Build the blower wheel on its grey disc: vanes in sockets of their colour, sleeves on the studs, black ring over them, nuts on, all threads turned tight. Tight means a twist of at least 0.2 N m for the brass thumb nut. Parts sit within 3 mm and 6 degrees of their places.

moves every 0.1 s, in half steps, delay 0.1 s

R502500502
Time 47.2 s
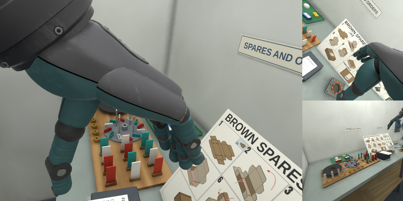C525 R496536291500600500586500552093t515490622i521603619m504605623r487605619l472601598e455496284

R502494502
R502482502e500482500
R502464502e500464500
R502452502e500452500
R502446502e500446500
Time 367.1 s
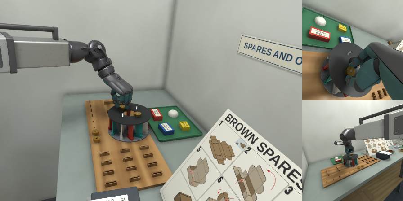C525 R478595430499600500593501464004t511530621i516565623m507533580r492529572l484530563e433542416

R502500501497614501500t508512497m500499496r500499496l501500497
R502500501497612501500t508512496i500491498m500499496r500499496
R502500501499612502500
R504500501499604502500t509512496m500500497r500500496l500501499
R503500499499568504500
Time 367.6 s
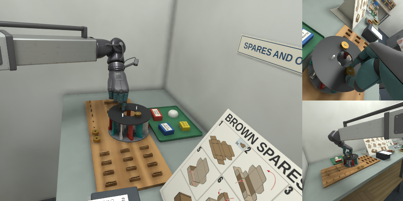C525 R478594430501600500529500404003t513530621i516565623m507531575r492528568l484530559e449542437

hold
R503500499500506504500t505509497i501492498m500500497r500500497l500501499
Rt505510497i501491498
Rt505511497i501490498m500501498
R501500498500494500500t504508498i501492499
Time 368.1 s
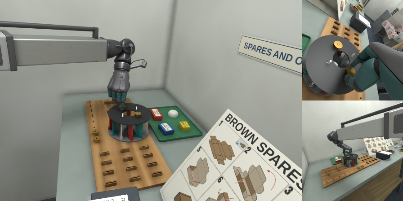C525 R478594430499600500499500400004t515530621i516566622m507532571r492528565l483531556e457542441

R503500499500460500500t501503499i500497499m500500501r500501500
R503500499500424500500t499500500i500501500r500500501
R501500498500406500500t499499500
R501502498500402500500t499499500i500501500
R501500498503400499500i500501500
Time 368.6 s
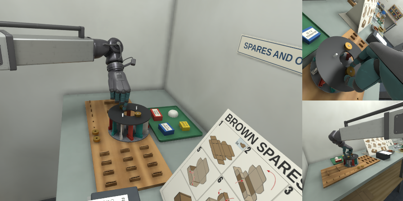C525 R478595430499600499550500413006t515528622i515567623m507532571r492528566l483531556e447542436

R501500498503400499500i500497499m499504515r499503512l499501515
R501500498501400498500t500502500l499501514
R503500499501400498500t501507499i501491499m500503510r499502507l499501509
R502500501503400499500t501513497i502487498m500500497r500499496l501500498
R501500498503400499500t500513496i502485497m500498496r500499496
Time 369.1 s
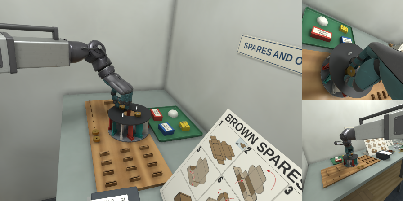C525 R478595430499600499599501485007t516529622i515565623m506535585r491531577l482532568e433542416

R501498498502400501500t499514496i502485497m500498496r500499496l502500496
R503498499503412499500m500499496r500499496l501500496
R503498499503480499500t496512496m500499496r500499496
R501500498502552501500m500499496r500499496l500499496
R500500500502590501500t497514495m501499496r500499496l500500496
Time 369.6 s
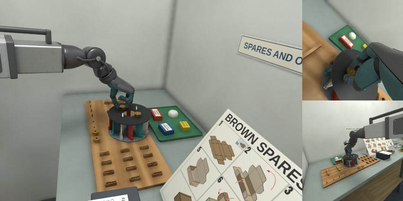C525 R478595430499600499593501537004t517529622i515564622m506533578r492529571l483531561e435542400

R503498499502600501500m501499496r500499496
R501498496500602500500t503514496m500499496r500500496l501500498
R501498496498602499500
R501498498498602499500t506514496m500500497r500500497
R501500498499600502500
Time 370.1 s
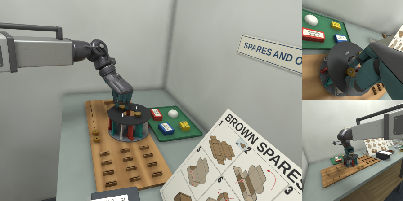C525 R479595430500600500587500452004t511529622i516563622m507532572r492528566l484531557e434542420

R500500500499600502500t507516495i502488497m500501498r500500497
R500500500499600502500
R500500500499602502500
R504500501499594502500t511514496i501487497r500501498
R506500502499560504500
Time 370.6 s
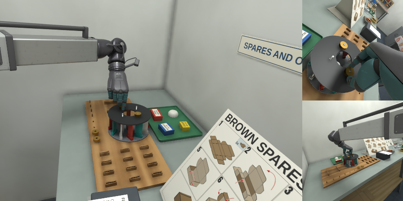C525 R478595429500600500525500403003t509530621i517564623m507533570r492528565l484531556e450542438

R502500501500524504500
hold
Rt511514495i501487497
R503500499500500500500
hold
hold
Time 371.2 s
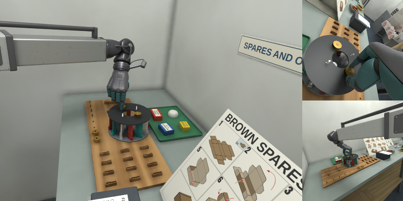C525 R478594429499600499499499400003t511530622i516564622m507533570r492529564l483531556e457542440

hold
Rt509513496i501490498
Rt504505499i500496499r500500499
Rt500499500i500501500r500499500l501500500
Rr499500500l499500500
Rt501500500i500501500r500500499l499500500
Rt501500500i500501500r500501500l500500501
Rt501498500i499502500l501500500
Rt502494499i499507500m500500503r500500503l501500502
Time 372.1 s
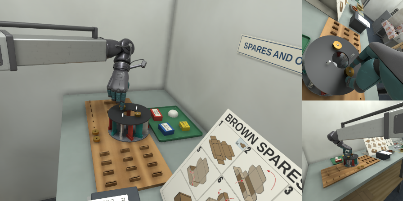C525 R478594429499600499499499400007t511527622i516566623m507533570r492529565l483531556e457542440

Rt503494500m500500506r499501505l500500508
Rt503497500m500502511r499501506l500500506
Rt502500501m500501506l499501509
Rr500501503l499501505
Rm499501503r500501503l500501505
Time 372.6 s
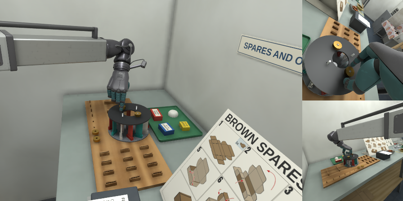C525 R478594430499600499499499400016t514522622i515572623m507534579r492530572l483531563e457542440

Rr500501503
Rm500501503r500501503
Rm500501503l500501502
Rm500501503r500500502l500501502
Rm500501503l500501502
Rm500501503
Rl500500501
hold
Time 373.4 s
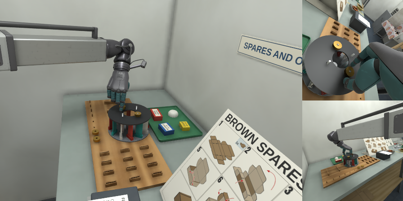C525 R478594430499600499499499400016t515523622i515572623m506536586r492531578l482533570e457542440

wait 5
R501482498500496500500
R496468494500492500500
R474474479500482500500
R455490463502470501500
R443504454500464500500
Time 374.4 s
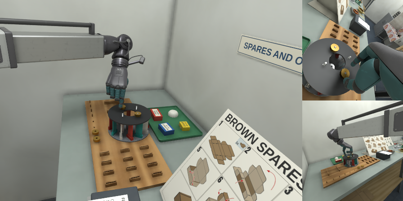C525 R476590428499600499505499400017t515523622i515572623m506536587r492531578l482532570e453538438

R445512455500464500500
R449522456500464500500
R452530458500464500500
R458540464500464500500
R464548471499464502500
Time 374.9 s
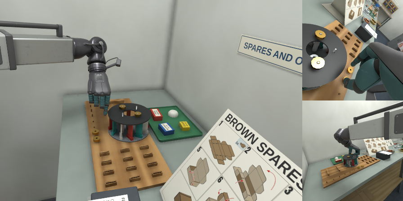C525 R463593418500600500534500406017t515523622i515572623m506536587r492531578l482532570e431542423

R476554480500466500500
R484556485500472500500
R492548493500480500500
R500534496500486500500
R503516499
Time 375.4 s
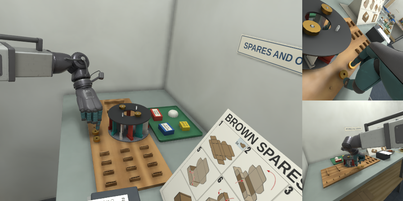C525 R455607412499600499561500421017t515523622i515572623m506536587r492531578l482532570e419552414

hold
hold
hold
R502512501
R502522501
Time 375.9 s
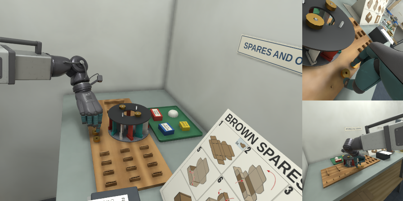C525 R455609412500600500563500423017t515523622i515572623m506536587r492531578l482532570e418554413

R504526501
R502520501
R502512501
hold
hold
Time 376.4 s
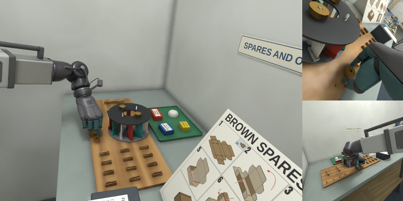C525 R455614412500600499563500423017t515523622i515572623m506536587r492531578l482532570e419558414

Rt501505499i501492499
Rt500506499i501490499
Rt500506500i500493500
Ri500503500
Rt500499500i500501500
Rt501503499i501495500m500500499r500500499l501500500
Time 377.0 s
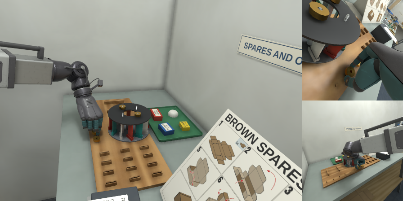C525 R455614412500600500563500423008t515528622i515567623m506536587r492531578l482532570e419558414

Rt501509497i501488498m500498496r500499496l501499497
Rt501511497i501488498l502499496
Rt501511497m500498496r500499496
Rm500498496r500499496l502500496
Rm500498496r500499496l501499496
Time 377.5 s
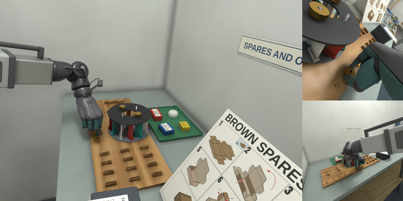C525 R455614412500600500563500423005t515529622i515565623m506534583r492530575l483531566e419558414

Rm500499496r500499496l501499496
Rm500499496r500499496l501499496
R501490498500498500500m500499496r500499496l501500497
R503474499500496500500m500499496r500499496l500500497
R504450501500488500500m501499496r500499496
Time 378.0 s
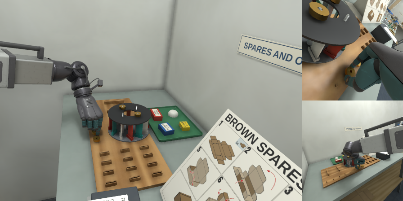C525 R455614412500600500564500423004t515529622i515564623m506532577r492529569l484530560e418558413

R509428504500478500500
R519418507500470500500m500500497r500500497l500501499
R533418515502464501500
R547430523502462501500
R561446531500462500500m500501498r499501498
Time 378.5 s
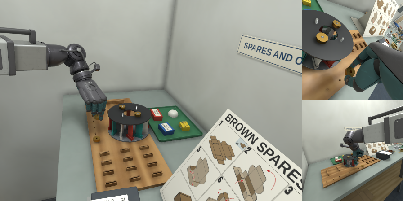C525 R459596414499600500578500438004t515529622i515564622m507532572r492528565l483531557e418543410

R570464536500464500500
R577480539501464498500
R579492540501464498500
R581500540501464498500
R574504540500468500500
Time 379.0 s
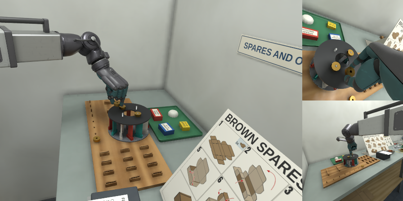C525 R476587423499600499594501467004t515529622i515564622m507533570r492529565l483531557e431536412

R564506534502474501500
R550508526503480499500
R536510518501486498500
R522510509501492498500
hold
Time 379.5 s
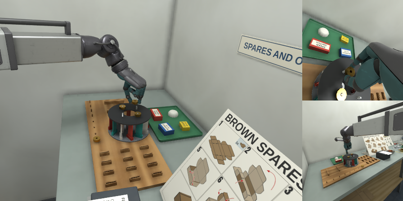C525 R491589432499600499599501489004t515529622i515564622m507533570r492529565l483531557e445537415

R503502499
hold
hold
R502502501
R502506501501500503500
R503510499
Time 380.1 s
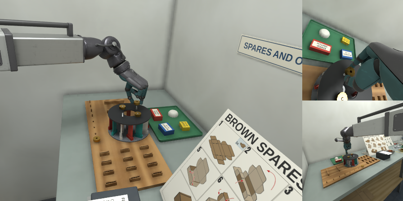C525 R492590432500600500599500490004t515529622i515564622m507533570r492529565l483531557e445538415

R503510499
R503510499
R500510500
R501510498
R501508498
